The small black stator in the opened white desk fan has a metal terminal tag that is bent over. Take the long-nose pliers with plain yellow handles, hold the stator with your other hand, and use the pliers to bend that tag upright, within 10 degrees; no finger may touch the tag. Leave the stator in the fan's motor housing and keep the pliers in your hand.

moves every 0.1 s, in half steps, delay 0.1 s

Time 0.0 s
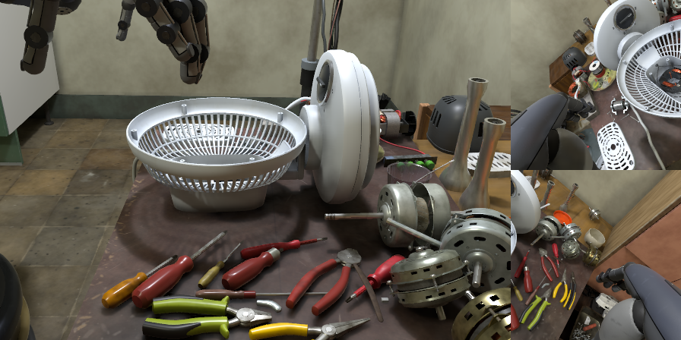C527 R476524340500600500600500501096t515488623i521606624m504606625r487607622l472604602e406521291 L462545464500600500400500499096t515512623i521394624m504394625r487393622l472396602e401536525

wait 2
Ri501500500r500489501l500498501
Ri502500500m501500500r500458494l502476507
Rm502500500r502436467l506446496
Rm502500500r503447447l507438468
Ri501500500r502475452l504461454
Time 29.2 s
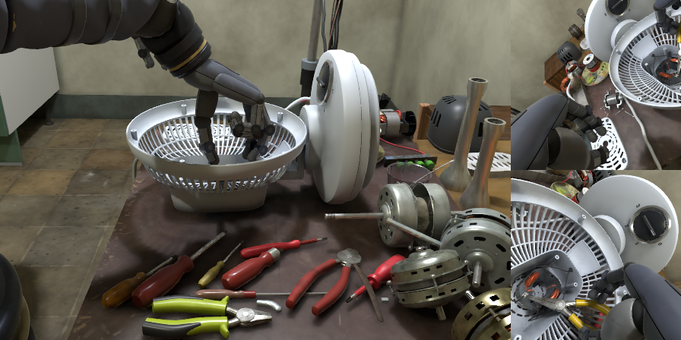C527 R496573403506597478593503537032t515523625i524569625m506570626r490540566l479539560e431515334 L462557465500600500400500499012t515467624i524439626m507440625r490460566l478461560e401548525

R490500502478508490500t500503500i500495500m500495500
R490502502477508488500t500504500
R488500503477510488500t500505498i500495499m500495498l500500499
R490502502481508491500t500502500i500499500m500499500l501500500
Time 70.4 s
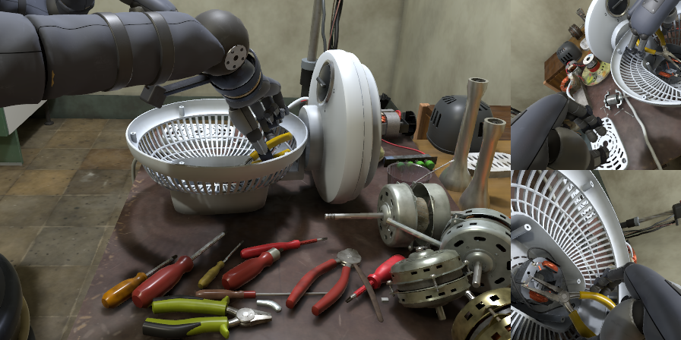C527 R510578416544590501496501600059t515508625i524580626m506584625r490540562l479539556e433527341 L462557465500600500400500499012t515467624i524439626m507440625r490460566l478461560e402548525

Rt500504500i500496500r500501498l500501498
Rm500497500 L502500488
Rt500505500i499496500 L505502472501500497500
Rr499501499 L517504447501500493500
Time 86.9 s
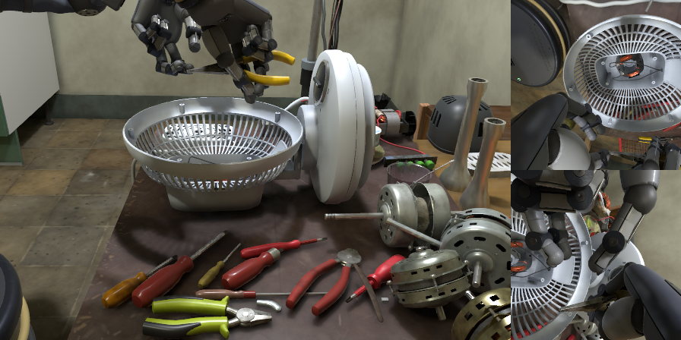C527 R503551404538584462551515585000t516548620i524551626m506549621r490542554l478541550e427494338 L481542417538534414545412485018t515470624i524437625m506437625r490460566l479461560e422532505

L504500490520512470500
L504500490520512470500
Rt511525485 L503500488520512470500
L504500485520512470500
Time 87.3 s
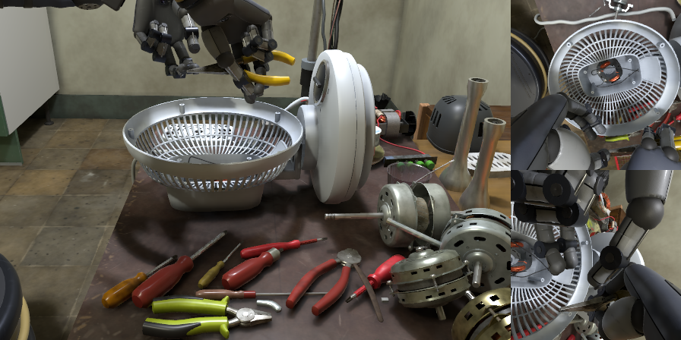C527 R503551404538584462551515585000t516548620i524551626m506549621r490542554l478541550e427494338 L482543415538537415522407469018t515470624i524437625m506437625r490460566l479461560e423529504

L504500485520510470500
L504502485518510471500
L504502490514508477500
L501500493509506485500
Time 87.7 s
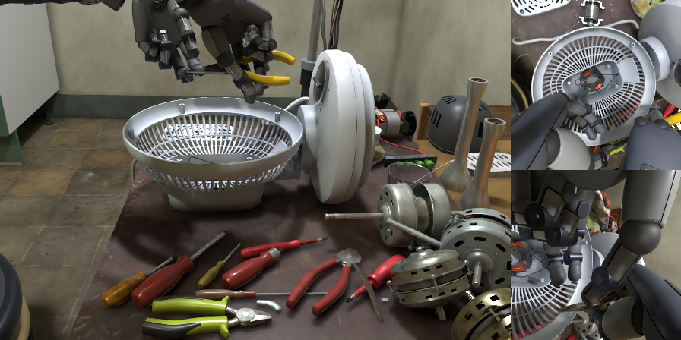C527 R503551404538584462551515585000t516548620i524551626m506549621r490542554l478541550e427494338 L483543412540540418499410456018t515470624i524437625m506437625r490460566l479461560e424527502

L501500497506504493500
hold
hold
hold
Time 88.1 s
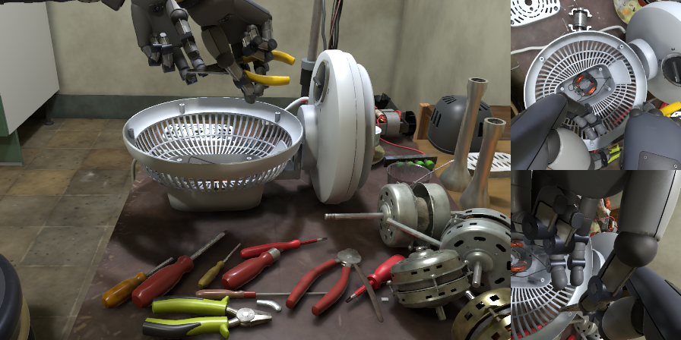C527 R503551404538584462551515585000t516548620i524551626m506549621r490542554l478541550e427494338 L484543412540541418493412453018t515470624i524437625m506437625r490460566l479461560e424527502

L501500497
L504502494503498501500
L509504492507498501500
L512504488510498502500
L514504487512496503500
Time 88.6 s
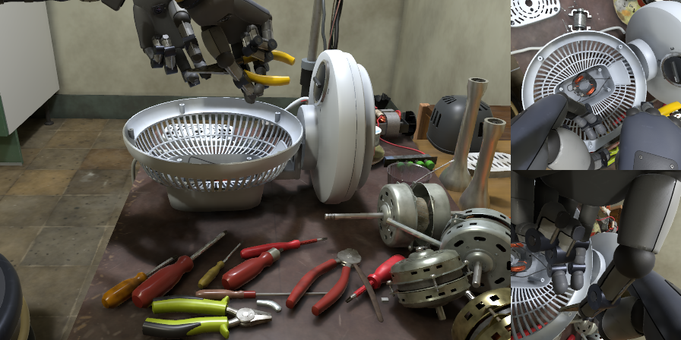C527 R503551404538584462551515585000t516548620i524551626m506549621r490542554l478541550e427494338 L486544410540545420495414449018t515470624i524437625m506437625r490460566l479461560e426525499

L512504488512496502500t500498500i500502500m500502500
Rt512525484i494481491 L509502490507498501500t500496500i499501500
L506502493505498502500t500498500i500502500
Lt500496499i500502499m500502499
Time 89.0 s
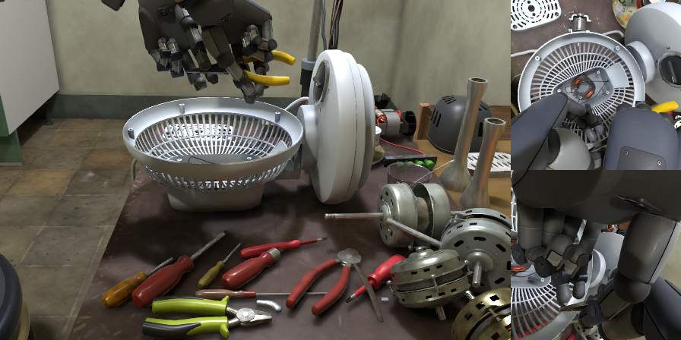C527 R503551404538584462551515585000t517549620i525550626m506549621r490542554l478541550e427494338 L488545408541551424498417444014t515467624i523438625m506438625r490460566l479461560e428523494

L502500499t500501500i500499500m500499500
Li500500501m500500501
L500500500t500498501i500502501m500503501
Li500504500m500504500
Li500506500m500506500
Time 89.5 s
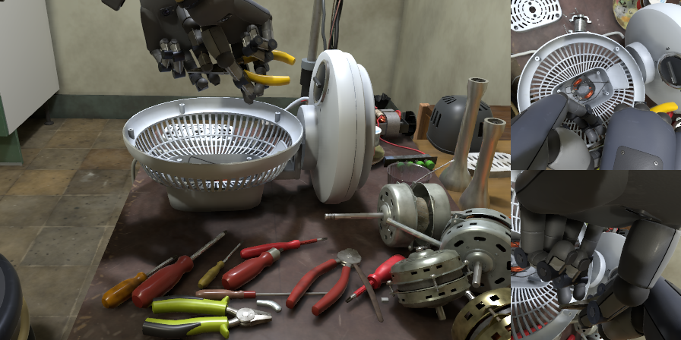C527 R503551404538584462551515585000t517549620i525550626m506549621r490542554l478541550e427494338 L488545408541551424498418443011t515466624i524440626m506440626r490460566l479461560e428523493

Lt500495500i500506500m500505500
Lt500495500i500505500m500505500
Lt500499500i500506500m500506500
Lt500494498i499503499m500502499
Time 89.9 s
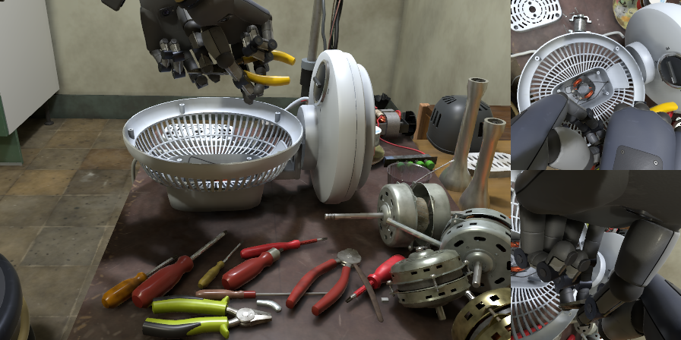C527 R503551404538584462551515585000t517549620i525550626m506549621r490542554l478541550e427495338 L488545408541551424498418443003t515463625i524445626m506446625r490460566l479461560e428523493

Lt501487495i498506497m500504497r500500497l500500498
Lt502481493i497508495m499505496l501500497
Lt502483493i498508495r500500497
Lt502482493i498511495m499507497r500500497l501499497
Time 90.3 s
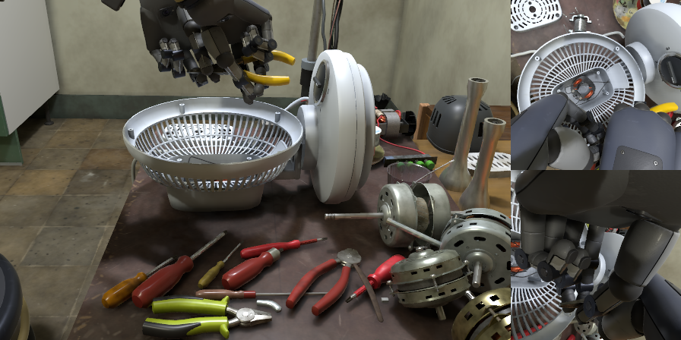C527 R503551404538584462551515585000t517549620i525550626m506549621r490542554l478541550e427494338 L488545408541551424498418443000t515461624i523445626m506449624r490460563l479461557e428523493

Lt501492498i499506499m500503499r500500499l500500499
Ri492481491m498486492 Lt500501500i500501500m501499500r500500501l500500501
Lt500503500i499499500m501497500
Lt500504500i499498500m500496500l500500502
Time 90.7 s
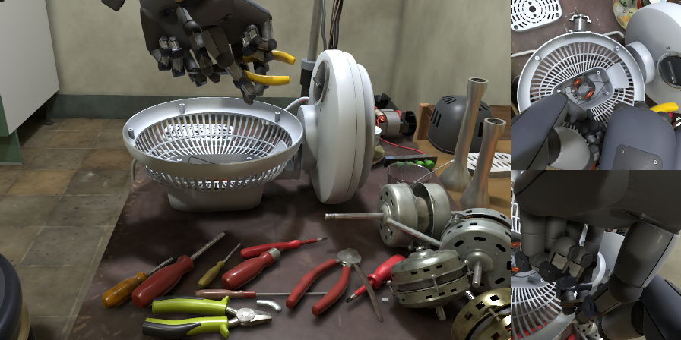C527 R503551404538584462551515584000t518549620i526550626m506549621r490542554l478541550e427494338 L488545408541551425498418443002t515463624i524444626m506448624r490460563l479461557e428523493

Lt500503500i500496500m500496500
Rm498485491 Lt500503500i500496500m500496500
hold
hold
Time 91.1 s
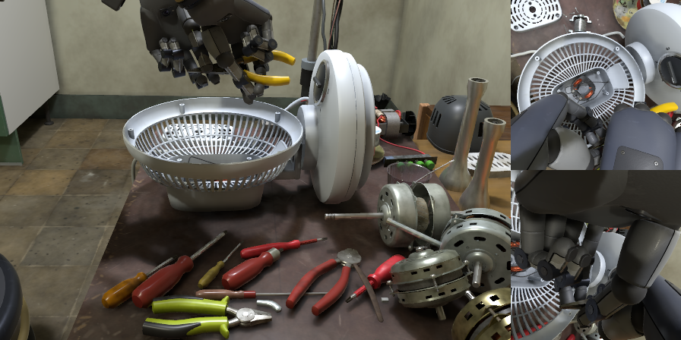C527 R503551404538584462551515585000t517549620i526550626m506549621r491542554l478541550e427494338 L488545408541551425498418443010t515467624i523440626m506443624r490460563l479461558e428523493

Li500498500m500498500r500500501
Ri492480490
L498496501t500499500
L497492503
L495492504t500495500i501507499m500503501r500500502l500500502
hold
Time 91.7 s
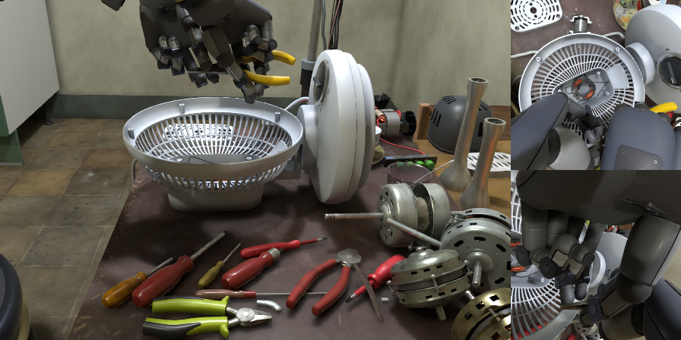C527 R503551404538584462551515585000t517549620i524550626m506549621r491542554l478541550e427494338 L488544409541551425498418443010t515465624i523440626m506442624r490460565l479461558e427522494

Lt500496500m500503501l500500501
Lt500501500i500505500m500505500
Li499500500m500505500
Lt501497499i499501499m500501499
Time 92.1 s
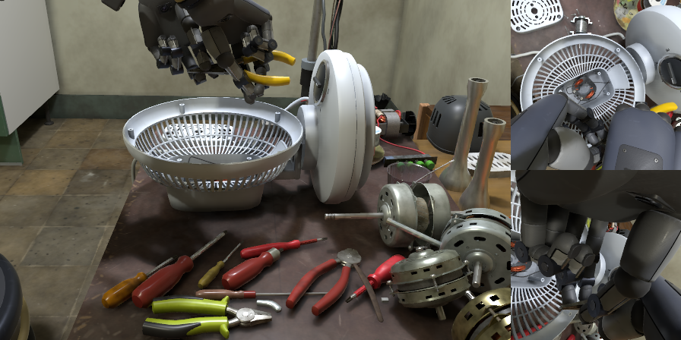C527 R503551404538584462551515585000t517549620i524550626m506549621r491542554l478541550e427494338 L487544409541551425498418443004t515465625i524446626m506447626r490460566l479461560e427522494

Lt501488497i499503498m500502498r500499498l500500499
Lt502482494i499507497m499504497r500500497l501500497
Lt502482493i498508497m499506496
Lt502484494m499507496r500500497
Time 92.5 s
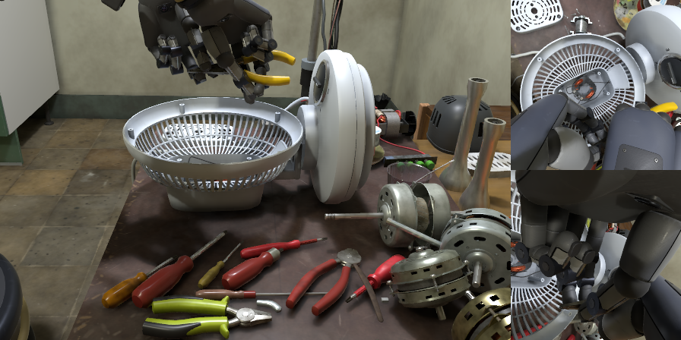C527 R503551404538584462551515585000t517549620i524550626m506549621r491542554l478541550e427495338 L487544409541551424498418443001t515461624i524445625m506446625r490460564l479461557e427522494

Li498509497r500500497l501500497
Lm500507497
Lt501485494r500500497
Rt507513493i497490496m499493496r500501501 Lt502482493i498509496m500508496r500500497l500500498
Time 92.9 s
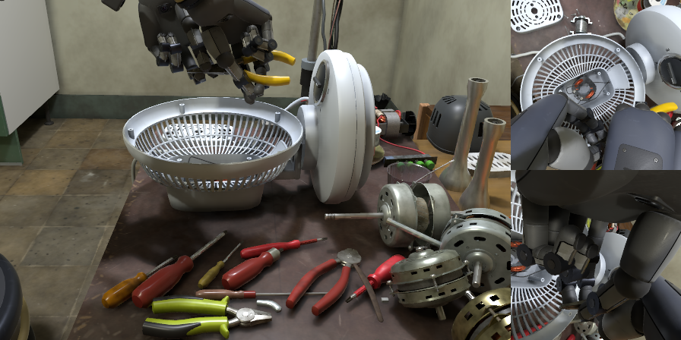C527 R503551404538584462551515584000t517549620i524550626m506549621r491542554l478541550e427494338 L487544409541551425498418443000t515461624i524446625m506446625r491460560l480461555e427522494

Rt500501500i500499500m500499500r500500499 Ll500500498
Rt500498500i500501500m500501500r499500500 Lr499499498l500499498
R500500500t500497500i500504501m500502500r499500500 Lr499499498
Rt500496500i500503500m500503500r500500501
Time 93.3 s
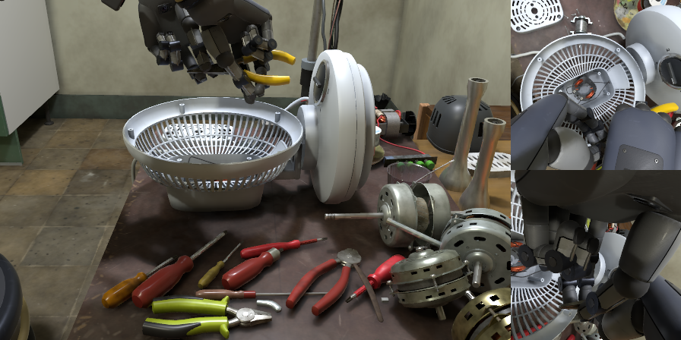C527 R503551404538584462551515585000t516547620i525553626m506551622r490542554l478541550e427494338 L487544408541551425498418443000t515461624i524446625m507446625r490460558l479460552e427522494

Rt500489502i500510499m500510501r500500503l500499501 Lr500499499l500499499
Rt499473505i498521497m500521503r499501506l500499503
Rt499469504i499532496m500528502r499498508l501498506
Rt499478503i499520499m499528501r500498509 Li497510496m499507497r500499499l500499499
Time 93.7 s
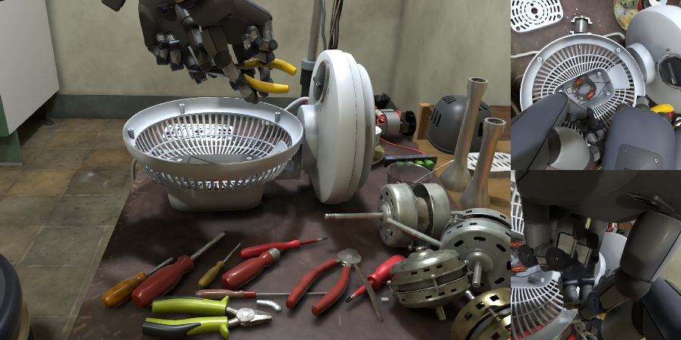C527 R503551404538584462551515585030t516525624i524571625m506570624r490542559l478540553e427495338 L487544409541551425498418443000t516461624i524445625m507448624r490459557l479459551e427522494

Rm500513501r500498505
Ri500498501m500501501r500499503l500500502
Rt500499500m500495501r500500502l500500502 Lt499481493i498511496m499504499r499499499
Rt500493500i500505501m500502501
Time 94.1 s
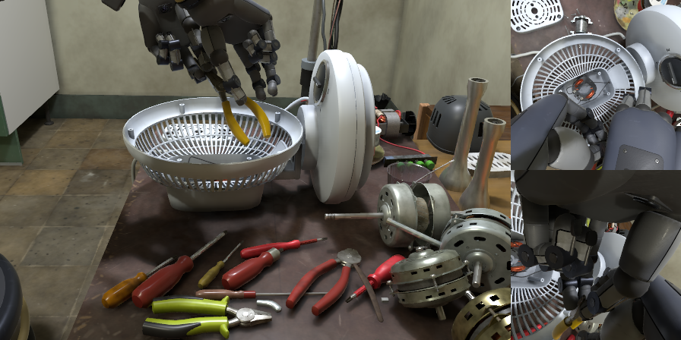C527 R503551404538584462551515585051t515515625i524580625m506582625r490540565l478539557e427495338 L487544409541551425498418443000t518461624i523446625m506449624r490458556l478458551e428522494

R499498498t500485500i500514500m500512500l501500502
R498498496
R498498494 Lt497484493m500505497r500499500
R496498495
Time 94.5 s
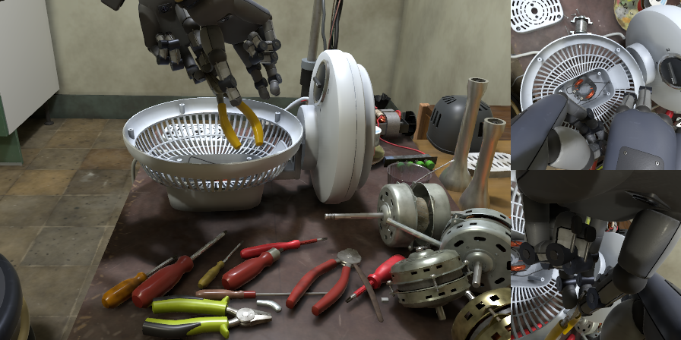C527 R503551404538584462551515585077t515501625i524593625m506593625r490540566l479539559e427494337 L487544409541551425498418443000t518459624i524446625m506448624r490457556l478458551e428522494

hold
R498496501
R498494501 Lt496484493i498509496m500505498
R494490502
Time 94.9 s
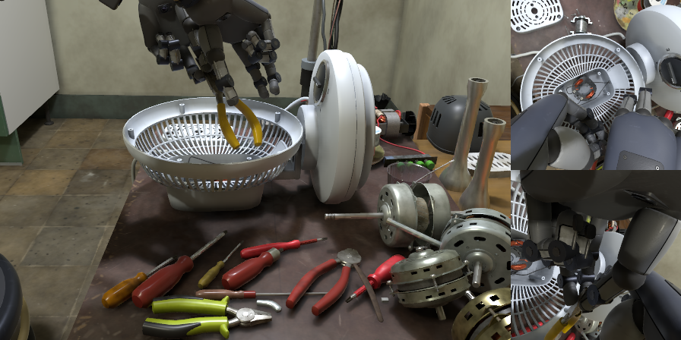C527 R503550403538584462551515585079t515500625i524593625m506593625r490540566l479539559e427494337 L487544409541551425498418443000t517459624i524447625m506448624r490457556l478458551e428522494

R493488505
R492486508
R493484509503498501500 Lt495484493
R494480511505498502500
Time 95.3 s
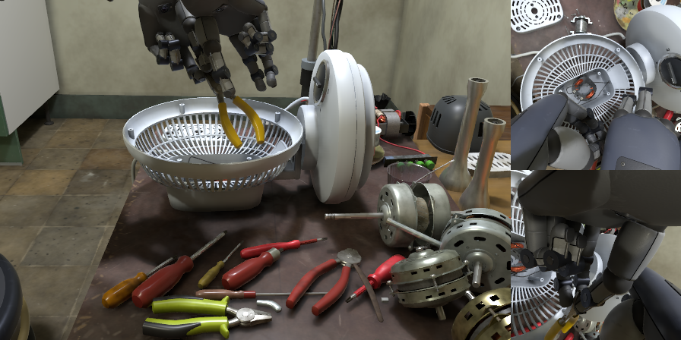C527 R501547405538585463551515585079t515500625i524593625m506593625r490540566l479539559e426493337 L487544409541551425498418443000t517459624i524447625m506448624r490457556l478458551e428522494

R494476511510498504500
R493472514515496504500
R494470511518494507500e496498486
R495470509518492507500t500504500i500496500m500496500
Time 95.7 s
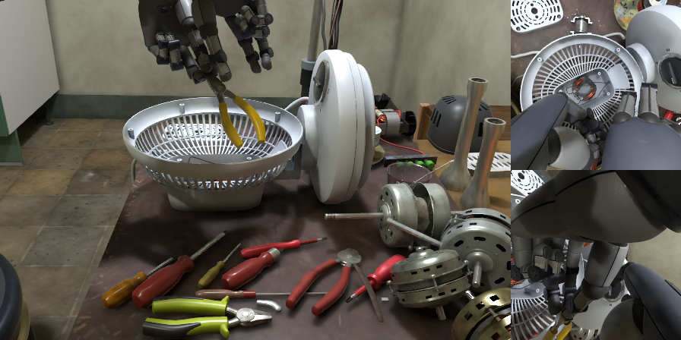C527 R500542408536589472548508588079t515500625i524593625m506593625r490540566l479539559e426493335 L487544409541551425498418443000t517459624i524447625m506448624r490457556l478458551e428522494

R494470507518492507500
R495478504513496505500t500504500 Lt494485493
R498488501t500505500i500496500m500497500r500500499
Rt500501500i500499500m500499500r499500500
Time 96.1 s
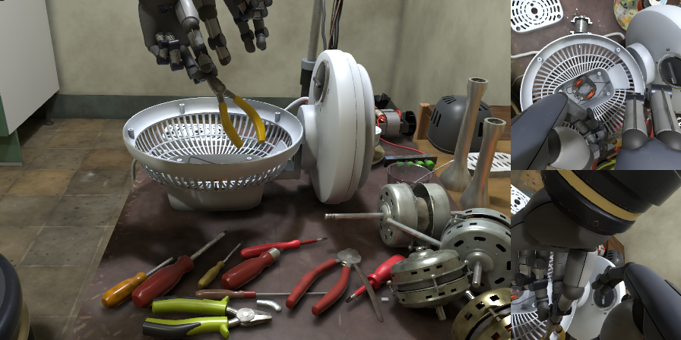C527 R499537409533593482545501590070t515504625i524589625m506589625r490540566l479539559e425493333 L487544408541551425498418443000t516459624i524447625m506448624r490457556l478458551e428522494

Rr499500500 Lt494487494i498507497m500503498
Rm500501500r500500501 Lt494490495i498505498m500502499
R499502498503500501500t500508500i500490500m500492500 Lt494490496
R500502496507502506500t500511500i500487500m500488500 Lt496490496
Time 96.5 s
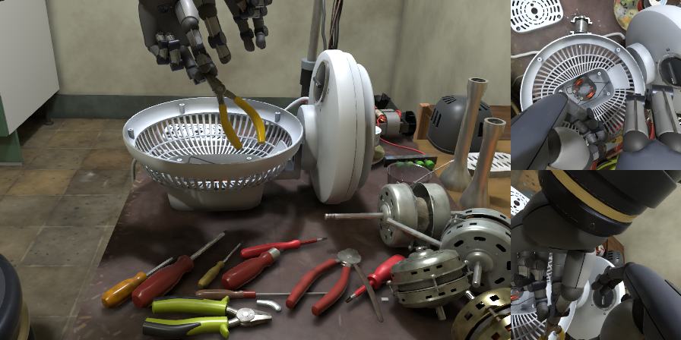C527 R499537409533593483545501590067t515506625i524587625m506588625r490540567l479539559e425494332 L487544409541551425498418443000t512460623i523447625m506446625r490457556l478458551e428522494

R502504488511506511500t500511500i500487500m500488500 Lt499490497m500505498
R501506482517510514500t500510500i500488500m500488500r500500499
R501508478521514519500t500510500i500489500m500488500 Lt502490497m500506497
R501512476524514520500t499510500i500494500m500489500
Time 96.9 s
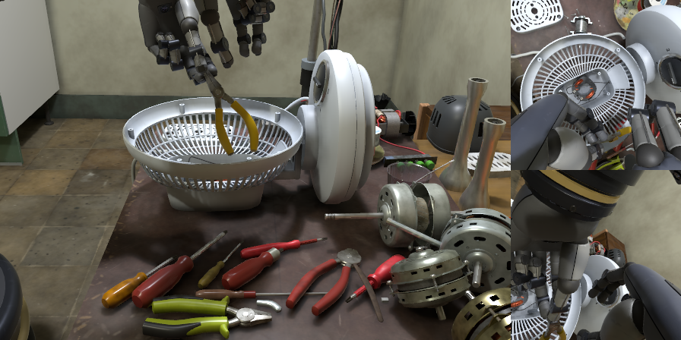C527 R499539406520598493552495585033t515521625i524568625m506570625r490540566l479539559e426497329 L487544408541551425498418443000t510459623i523447625m506445625r490457556l478458551e428522494

R501514478524514520500t499509500i500496500m500495500
R501514478525514522500t500504500i500497500m500497500 Lt506488496m500507497
R501514478525514522500t500501499i499500500
R501514478524514520500t501506498i499497499m500496499
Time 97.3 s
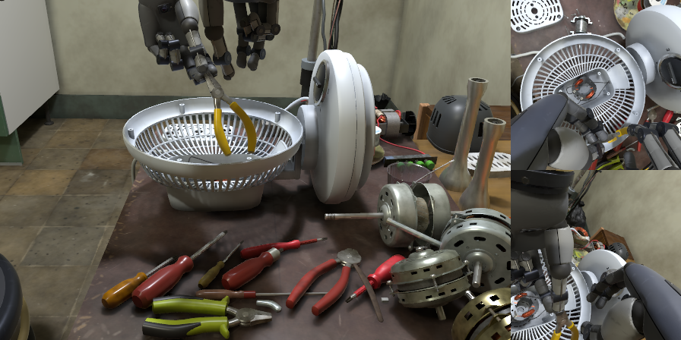C527 R498542402507599508561489579024t515527625i524566625m506565625r490540566l479539559e426504323 L487544409541551425498418443000t513459623i524446625m506447624r490457556l478458551e428522494

R501512476522514521500t500501500i500501500m500499500
R501510476522514521500t500506499i500497500m500498499e494520476
R500510474524514520500t501511497i500495499m500496498r500500497l500500498e493520475
R500510474524514520500t501516495i499492498m500493497 Lt502489496i498509497m500503499
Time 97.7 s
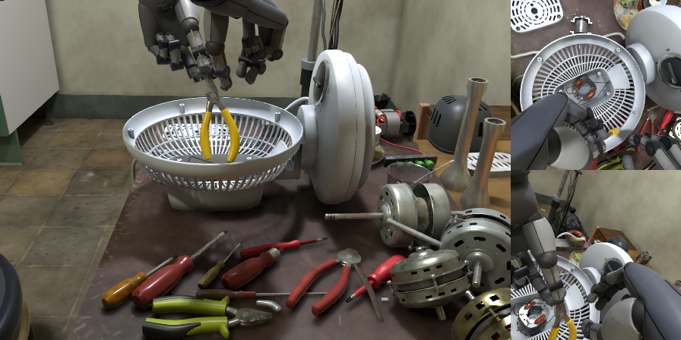C527 R498544397493597525570487570015t515533623i523563625m506562624r490540565l479539559e424509317 L487544409541551425498418443000t514457623i524444625m506450623r490457556l478458551e427522494

R498510475524512520500t500496501i500501500m500502501r500500501l500500501
R499510477524512520500t499490503m500505502r500500502 Lt502488495i498510497
R501516478523514523500i501505502 Lt502487495
R502522480523514523500 Lm500504498
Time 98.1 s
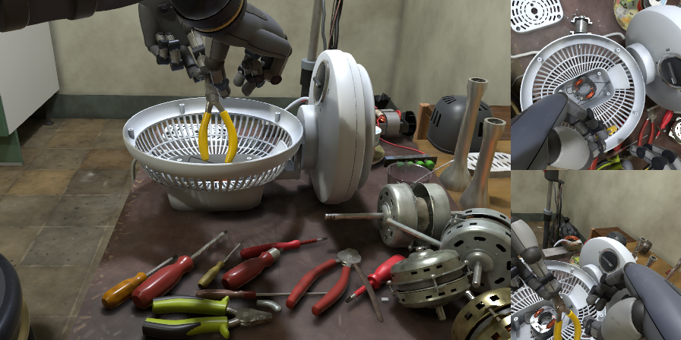C527 R498547393482589543579487560019t515530624i523564625m506564625r490540566l479539560e423515312 L487544408541551425498418443000t516455622i524448625m506450623r490457556l478458551e428522494

R501526482524514520500
R502530484523514518500 Lt501489495i498506497m500505497
R502530488519512518500 Lt501487494i498507497m500506497
R501520493512508512500
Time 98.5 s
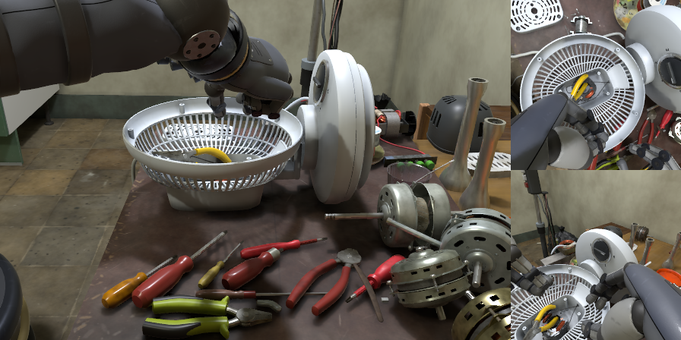C527 R498553390474576559586491549021t515529624i524565626m506565625r490540566l479539560e421523309 L487544408541551424498418443000t515454622i523448625m506450623r490457556l478458551e427522494

hold
hold
R499502503501496497500 L499500503504504500500
R497506508500492496500 L496502506511508500500t501490496i498506498m499504498r500501501l500500501
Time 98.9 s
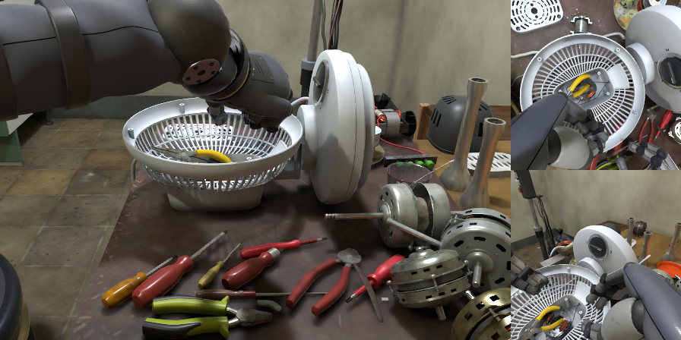C527 R498553390474576560586490549021t515529624i524565626m506565625r490540566l479539560e421524308 L487544409540552425497418442000t516454622i524448625m506450624r490457556l478458551e428522494

R495510513501488491500 L493504509519514498500t501501499i500499499m499497500r500501502l500501503
R494510518501484487500 L491506515525518498500t500511502i501492501m500490502r500502505l500501505
R493512520503482486500 L492506517528520499500t500513502i501491501m500489502r500502509l501502505
R493514520503480486500 L492506517530520498500m500492502
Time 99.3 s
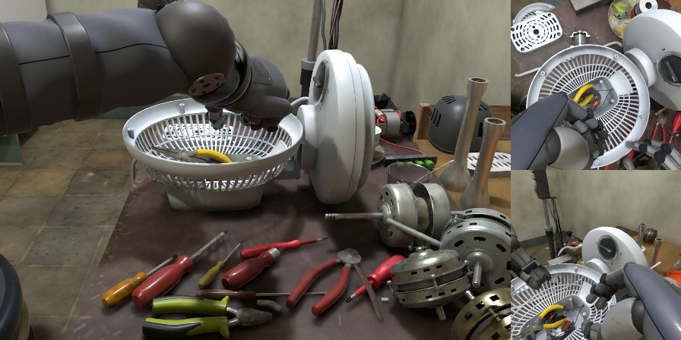C527 R497556393474577558579483558021t515529624i524565626m506565625r490540566l479539560e422528311 L485546412532564430489429430005t516462623i524442626m506442625r490459561l478460555e428519493

R493514520501480487500 L491506515530520498500i500497500
R493514520501480487500 L491508515530520498500r500500502l500500502
R492512521503480486500 L491508515528520499500
R492514521503480486500 L491506515528522499500t499500500i499501500m501501500
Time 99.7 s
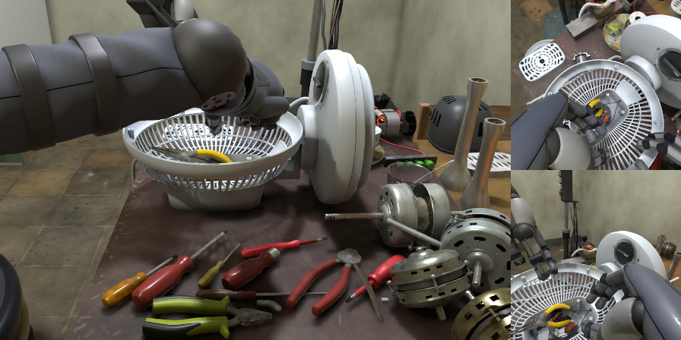C527 R495559398474579555567474569021t515529624i524565626m506565625r490540566l479539560e424532315 L483548415523577441476446420013t516467624i524439626m506439626r490460566l478460558e428515491

R493514518503480486500 L489508515530522498500l501500501
R493514520503480486500 L488508514530520498500
R493514520503482486500 L488508514530520498500
R492512521501482487500 L490508513530520498500l500501501
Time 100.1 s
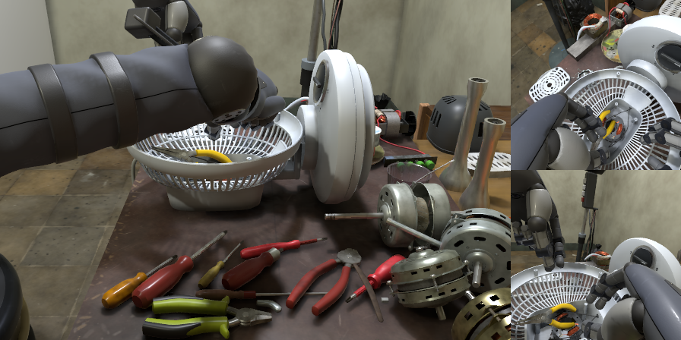C527 R494562402474581553554467577021t515529624i524565626m506565625r490540566l479539560e426536319 L481550419516588456463464414012t515467624i523440626m507440626r490460566l479460559e428512489

R493512518501480487500 L490508513530520498500
R492514521503480486500 L488508514530522498500e497474493
R493514520503480486500e508506525 L488508514528522499500e495464493
R493512520500480485500 L488508514528520499500e496470491
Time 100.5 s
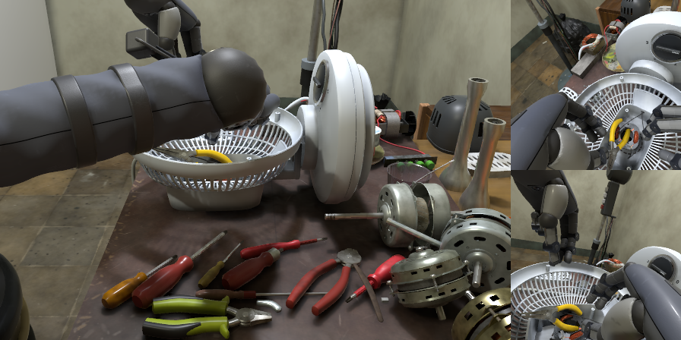C527 R492565406475583550538461584021t515529624i524565626m506565625r490540566l479539560e428539325 L478552423512596474449483416012t515467624i523440626m507440626r490460566l478461559e428507487

R493512518500480485500 L490510513530520498500e495468489
R492514521503480486500 L490510513530520498500e493462488
R492514521503480486500 L488508514530520498500e493470490
R493514520501482487500 L487510514528520499500
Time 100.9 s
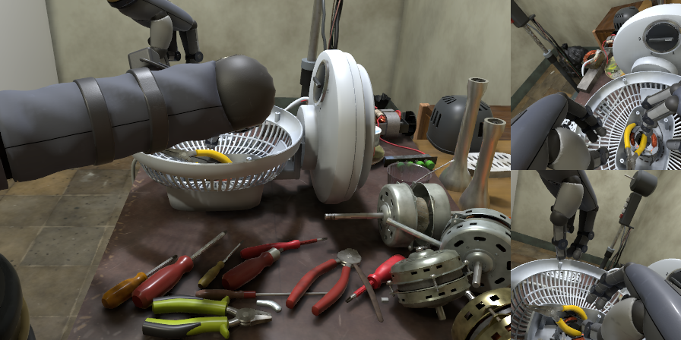C527 R491568410477585548521456588021t515529624i524565626m506565625r490540566l479539560e430540331 L476555426511599493436502423012t515467624i523440626m507440626r490460566l478461559e426500485

R493514520501482487500 L488510514528522499500
R493514518503480486500 L488510512530522498500e496478486
R491514519503480486500 L488510512530520498500e492464482
R492514521503480486500 L488512514530520498500e493470483
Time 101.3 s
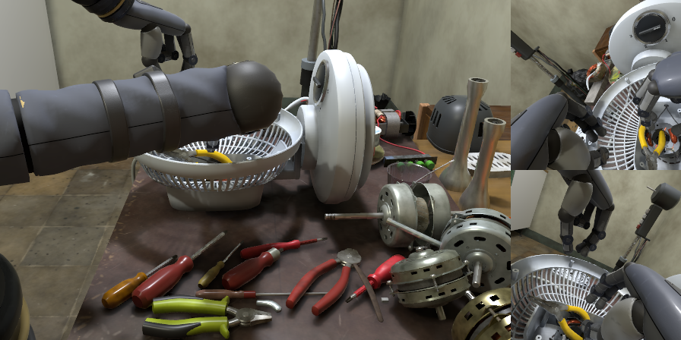C527 R489571414480587546503454589021t515529624i524565626m506565625r490540566l479539560e431541338 L473557430512598513425518436012t515467624i523440626m507440626r490460566l478461559e425495482

R492514521501480487500 L489512515528520499500
R493512520501480487500 L487512514528520499500
R493512518503480486500 L486510513530522498500
R491512519503482486500 L486510513530522498500
